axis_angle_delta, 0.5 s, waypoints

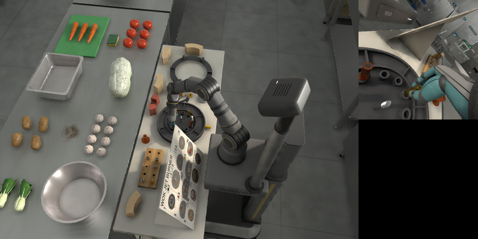R 390 -159 74, 0 0 -100, 3 100 0, 7, tips 14 28 105, 18 48 106, 4 48 105. Base. Camera 181 781 1560, 10 -55 -83, -99 -16 -1

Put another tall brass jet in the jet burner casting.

position: 0.0 -0.2 -1.1; rotation: -0.82 -0.41 -0.40 0.1; gripper: 0.0; thumb: 0.2 0.8 -0.2; index: -0.1 -0.7 -0.2; middle: 0.0 0.0 0.0
base: 0.0 -0.1 -0.1
